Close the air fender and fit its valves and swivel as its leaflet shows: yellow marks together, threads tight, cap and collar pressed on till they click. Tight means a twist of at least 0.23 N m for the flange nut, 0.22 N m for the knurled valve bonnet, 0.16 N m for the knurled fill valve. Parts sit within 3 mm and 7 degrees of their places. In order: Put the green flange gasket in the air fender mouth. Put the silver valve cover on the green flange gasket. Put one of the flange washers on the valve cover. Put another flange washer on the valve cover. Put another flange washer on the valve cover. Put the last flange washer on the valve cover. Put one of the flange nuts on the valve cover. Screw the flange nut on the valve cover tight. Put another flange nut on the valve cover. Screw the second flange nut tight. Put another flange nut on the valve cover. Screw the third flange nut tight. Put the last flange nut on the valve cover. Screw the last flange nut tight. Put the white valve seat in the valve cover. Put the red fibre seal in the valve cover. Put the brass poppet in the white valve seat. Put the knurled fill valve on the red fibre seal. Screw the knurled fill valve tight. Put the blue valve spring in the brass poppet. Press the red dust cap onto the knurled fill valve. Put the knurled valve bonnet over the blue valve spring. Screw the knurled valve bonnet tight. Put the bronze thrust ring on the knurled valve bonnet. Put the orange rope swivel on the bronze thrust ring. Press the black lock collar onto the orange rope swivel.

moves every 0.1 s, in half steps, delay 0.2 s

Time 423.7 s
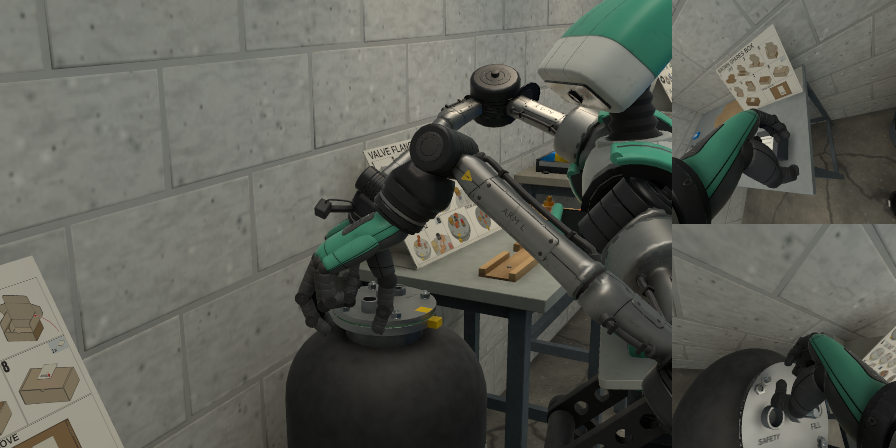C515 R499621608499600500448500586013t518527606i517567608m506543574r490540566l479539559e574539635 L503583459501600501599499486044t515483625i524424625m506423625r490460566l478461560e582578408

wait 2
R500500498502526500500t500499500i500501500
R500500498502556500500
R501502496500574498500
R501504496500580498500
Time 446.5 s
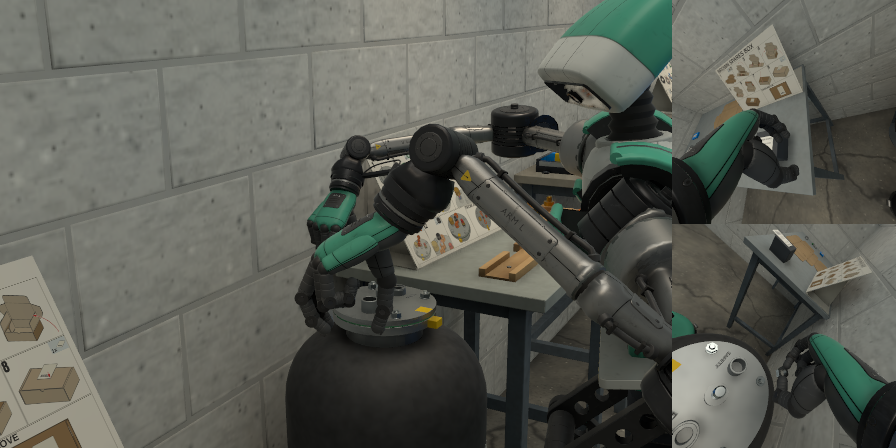C515 R498613609501600500452501412005t518532606i518560608m507545563r490543556l478542551e587559649 L503584460502600501599499486044t515483625i524424625m506423625r490460566l478461560e582578408

B486472471
B482466464
B480460459
B478456455
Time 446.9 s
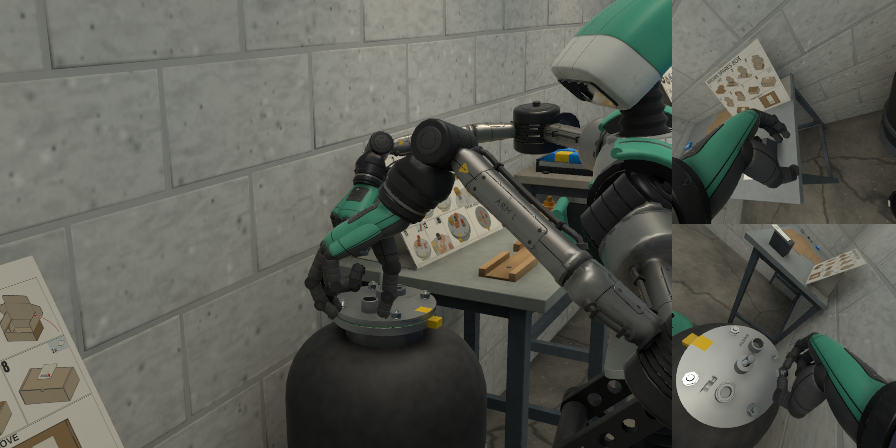C515 R511613624501600500446501416005t518532606i518560608m507545563r490543556l478542551e600559657 L506584475502600501598499479044t515483625i524424625m506423625r490460566l478461560e581578416

B476453452
B474452449
B474451448
B475451449
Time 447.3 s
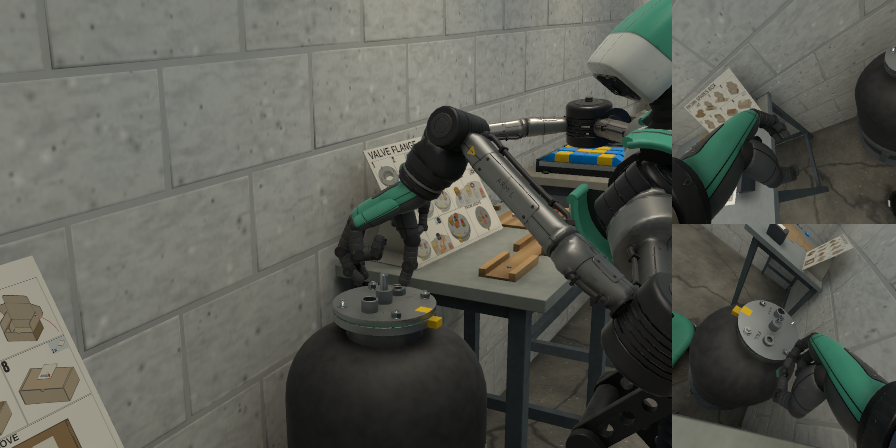C515 R540613651501600500435500424005t518532606i518560608m507545563r490543556l478542551e631559671 L515583505502600500594499466044t515483625i524424625m506423625r490460566l478461560e582578435

B476452451
B477455454
B479459458
B482464463
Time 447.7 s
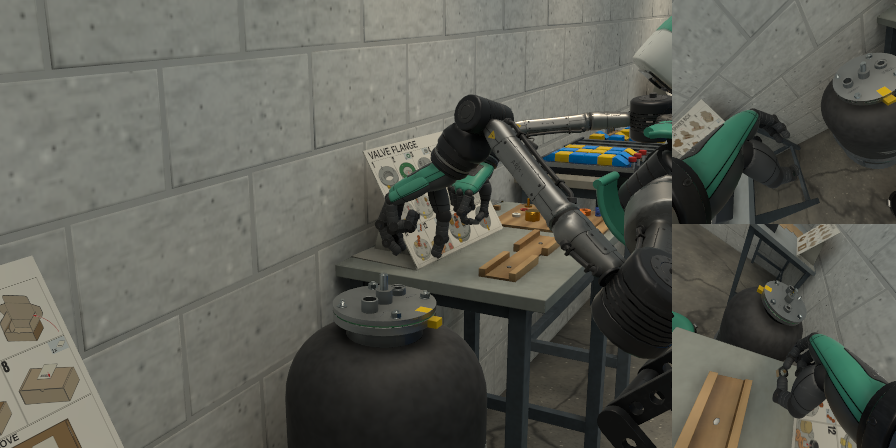C515 R575613676501600499425500434005t518532606i518560608m507545563r490543556l478542551e668559683 L529583535502600500588499453044t515483625i524424625m506423625r490460566l478461560e585578457

B485470469
B488477475
B492484483
B496491491
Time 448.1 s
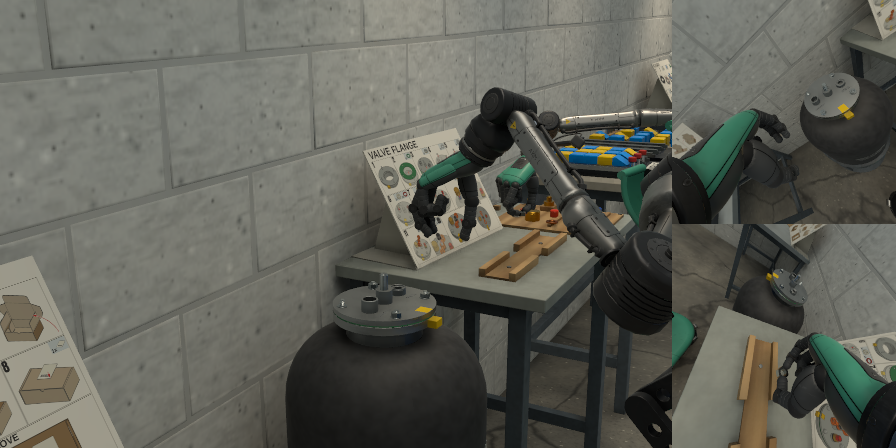C515 R602613691500600499419500442005t518532606i518560608m507545563r490543556l478542551e697559688 L542583554501600500583499444044t515483625i524424625m506423625r490460566l478461560e590578472

hold
Rt499503499i501494497
hold
hold
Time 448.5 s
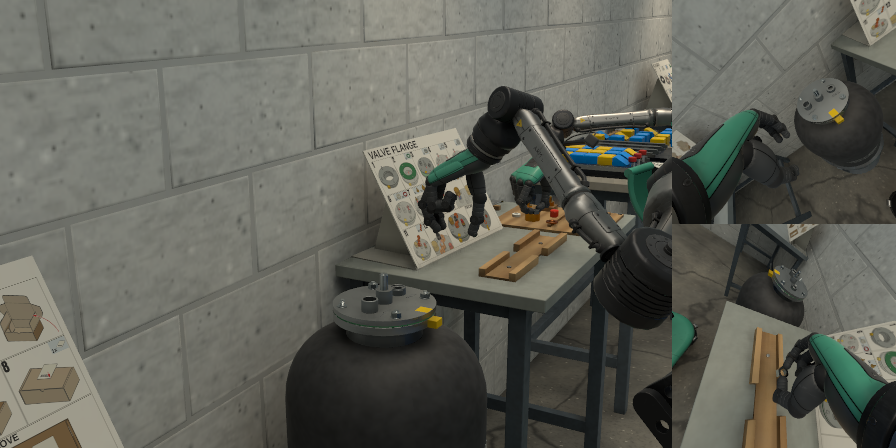C515 R608613693501600499417500444005t518532606i518560608m507545563r490543556l478542551e706559689 L545583559501600500582499442044t515483625i524424625m506423625r490460566l478461560e591578477

hold
R501508486510494512500
R496518471524488525500
R495530452537482538500
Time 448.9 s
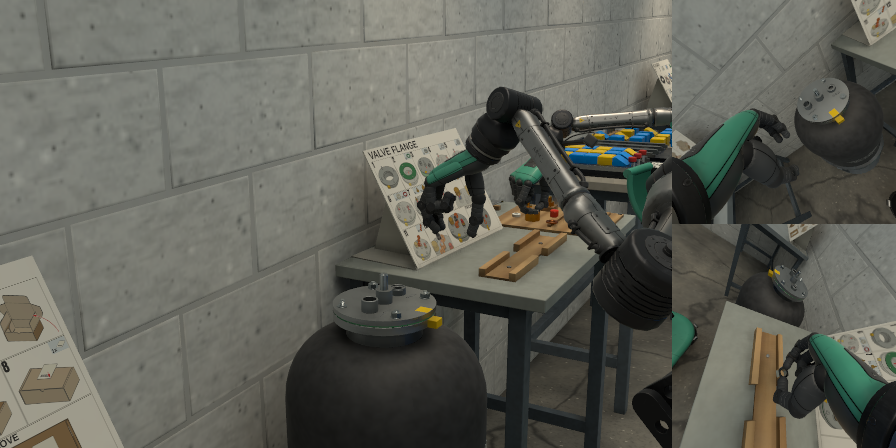C515 R608613693500600500417500444005t517532607i518560608m507545563r490543556l478542551e706559689 L545583559502600500582499442044t515483625i524424625m506423625r490460566l478461560e591578477

R495536442547478550500
R496540436550476555500
R496542438550476555500
R493538442545478552500
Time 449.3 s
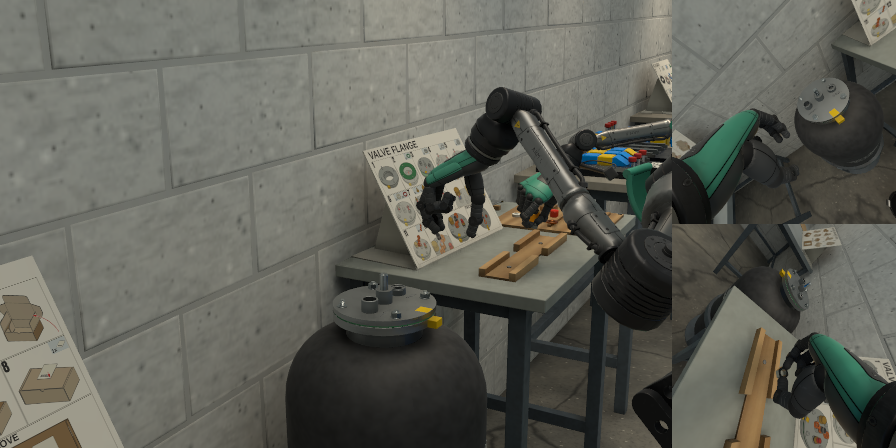C515 R605619684470592526427496432005t517532607i518560608m507545563r490543556l478542551e716561689 L545583558502600500582499442044t515483625i524424625m506423625r490460566l478461560e591578477

R494534448538478544500e528552491
R495532454535480540500e527578485
R495534464532484535500e527592479
R497536473526488532500e526592473
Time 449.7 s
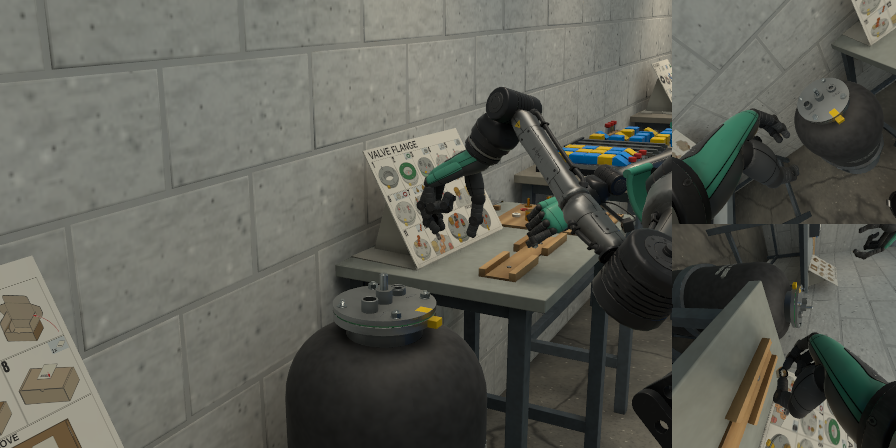C515 R602626674438565544440496420005t517532607i518560608m507545563r490543556l478542551e724568687 L545583558502600500582499442044t515483625i524424625m506423625r490460566l478461560e591578476

R499540484521492527500
R500540490516496522500
R501534496511498515500
R500528498508500510500
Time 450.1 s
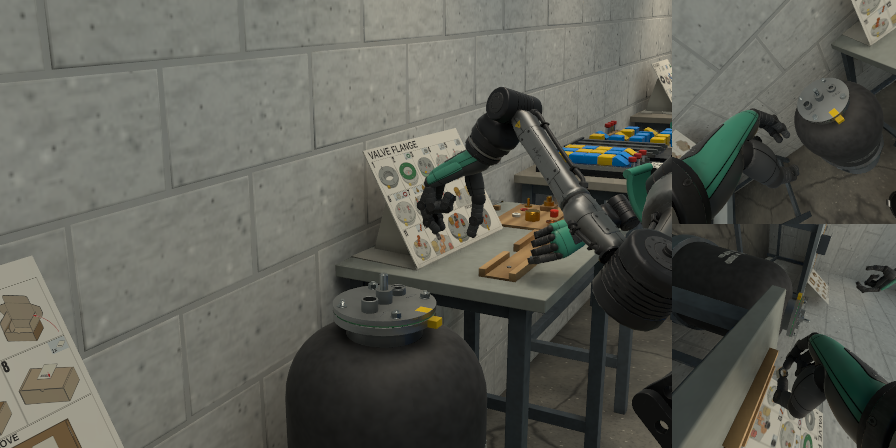C515 R601633669423543548447499415005t517532607i518560608m507545563r490543556l478542551e729586682 L545583558502600500582499442044t515483625i524424625m506423625r490460566l478461560e591578477

R502518500505502507500
R502512500503500505500
R500506500
R500502500502500502500
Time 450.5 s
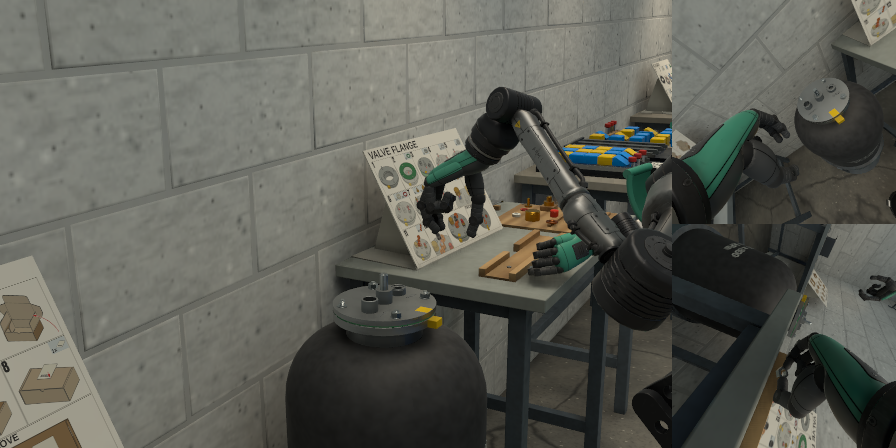C515 R601637668421535550447500415005t517532607i518560608m507545563r490543556l478542551e732596676 L545583558502600500582499442044t515483625i524424625m506423625r490460566l478461560e591578477

R500502500
hold
hold
R500502500
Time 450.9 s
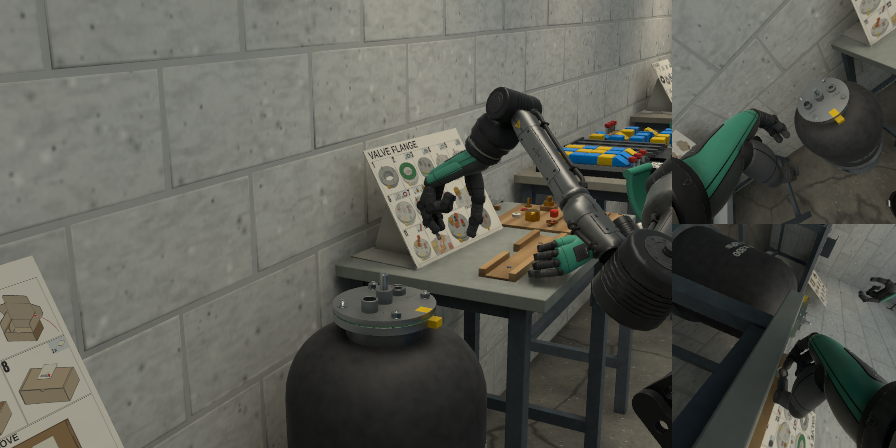C515 R601638668420534550447500415005t517532607i518560608m507545563r490543556l478542551e732598675 L545583558502600500582499442044t515483625i524424625m506423625r490460566l478461560e591578477

R500506500e501510494
R500506500e502510492
R502504498e504506493
R505502497e505504495
R505504497
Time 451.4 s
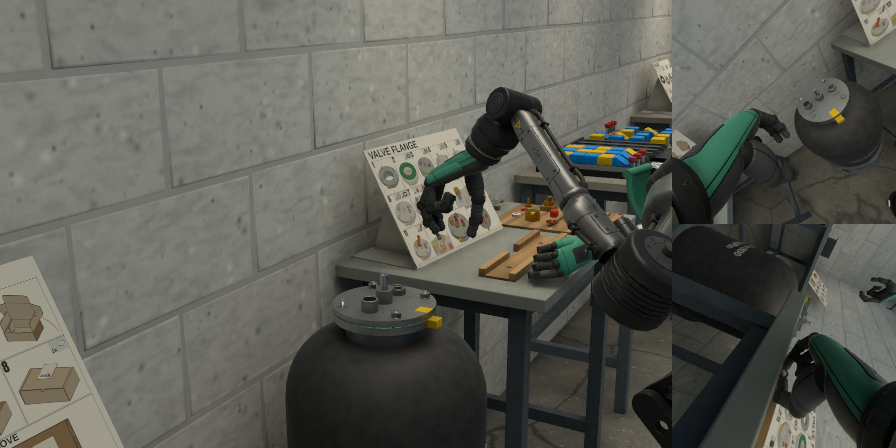C515 R601639668420533550447500415005t517532607i518560608m507545563r490543556l478542551e732600674 L545583558502600500582499442044t515483625i524424625m506423625r490460566l478461560e591578477

R504502499
hold
R502502500
hold
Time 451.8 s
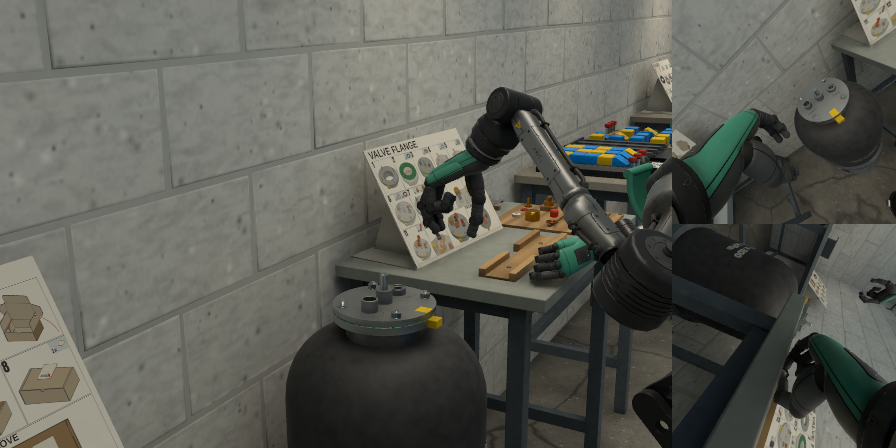C515 R602639668420533550447500415005t516532607i518560608m507545563r490543556l478542551e733600673 L545583558502600500582499442044t515483625i524424625m506423625r490460566l478461560e591578477

Rt502503499
R500500500
hold
hold
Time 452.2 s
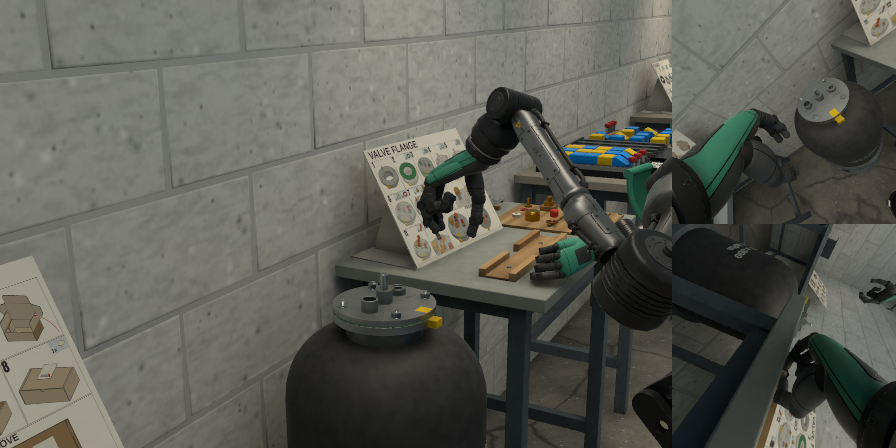C515 R602639668420533550447500415006t516532607i518560608m507545563r490543556l478542551e733600673 L545583558502600500582499442044t515483625i524424625m506423625r490460566l478461560e591578477

R502500498
R505502497e505508493
R505502497e506510491
R505502497e505506493
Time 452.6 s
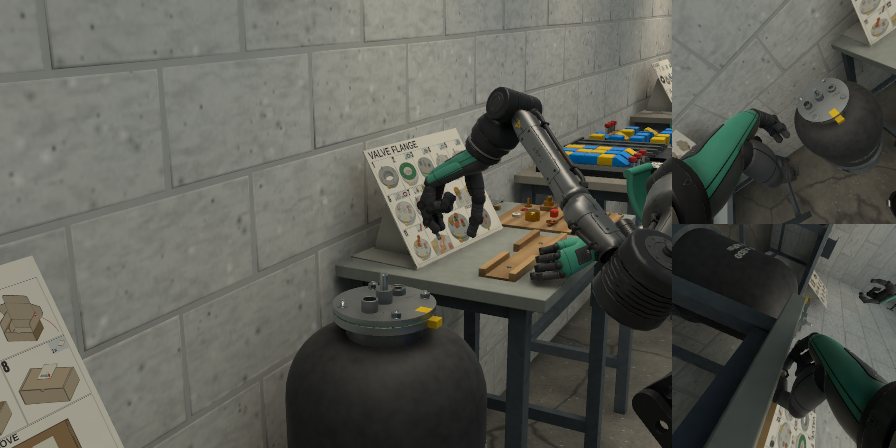C515 R602639668420534550447500415006t518532607i518560608m507545563r490543556l478542551e734600673 L545583558502600500582499442044t515483625i524424625m506423625r490460566l478461560e591578477

Re505504495
R502502498
R502502498t500504497i501496497
R502500498
